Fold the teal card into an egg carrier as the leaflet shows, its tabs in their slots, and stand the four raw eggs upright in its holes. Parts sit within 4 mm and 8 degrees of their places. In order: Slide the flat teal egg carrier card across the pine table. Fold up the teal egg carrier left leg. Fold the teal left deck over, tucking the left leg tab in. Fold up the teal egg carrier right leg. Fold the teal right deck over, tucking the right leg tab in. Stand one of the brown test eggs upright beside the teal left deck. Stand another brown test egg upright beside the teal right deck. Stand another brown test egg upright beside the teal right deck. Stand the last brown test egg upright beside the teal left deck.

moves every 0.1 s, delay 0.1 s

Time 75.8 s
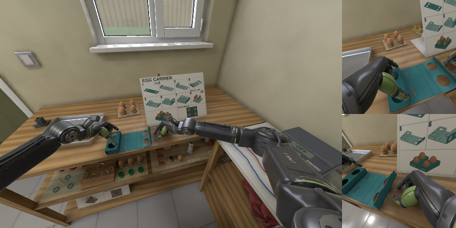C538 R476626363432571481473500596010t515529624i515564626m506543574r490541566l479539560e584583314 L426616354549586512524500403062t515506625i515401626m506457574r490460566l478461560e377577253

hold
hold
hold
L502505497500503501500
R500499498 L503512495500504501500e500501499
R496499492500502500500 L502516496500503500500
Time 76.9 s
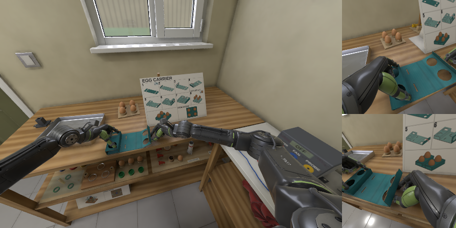C537 R470624358431571483477500597010t515529624i515564626m506543574r490541566l479539560e581587315 L426621353549586511520501402063t518507624i516401626m506457574r490460566l478461560e376578254

R489483498 Li499499499
R488484497 Lt494497500
R485486496501501501500
R484489496503503501500 Lt493497500
R483492494505505501500
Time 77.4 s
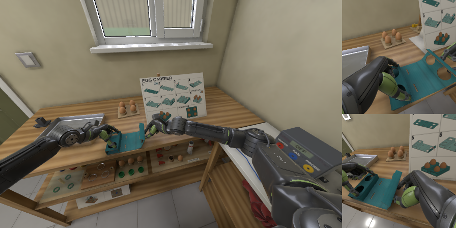C537 R463616357431571486478499598010t514529624i515564626m506543574r490541566l479539560e576586317 L426621353549586511520500402064t518507624i516401625m506457574r490460566l478461560e376578254

R482494493507507501500 Lt492496500i498499500
R480497493507508501500e479515499
R479500493508508501500e477516498 Lt492496500
R480503493508508501500i500501500e476518496 Lt492496500i499500500
R483505494506507501500
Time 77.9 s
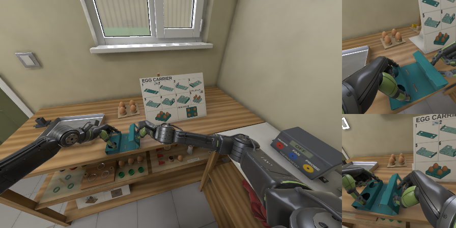C537 R453614354429570505492485599009t515529624i515563625m506543574r490541566l479539560e566593317 L426620353549586510520500402063t517507624i515400625m506457574r490460566l478461560e376578254

R490504497503504500500 Lt491495500
R496503499
hold
R500501500500500500500i499502500 Lt490495501
Li499501500
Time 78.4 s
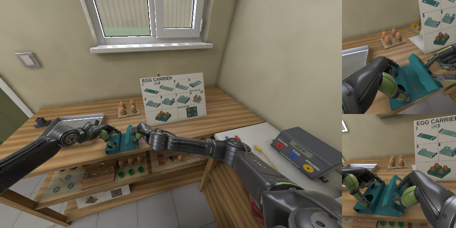C537 R449615353429569512498481598009t515529624i515564625m506543574r490541566l479539560e560598316 L426620353549586510520500402063t516506624i515400625m506457574r490460566l478461560e376578254

hold
Lt490495500
R496502500 Li500501500
R491504499 Lt490495499
R490505498
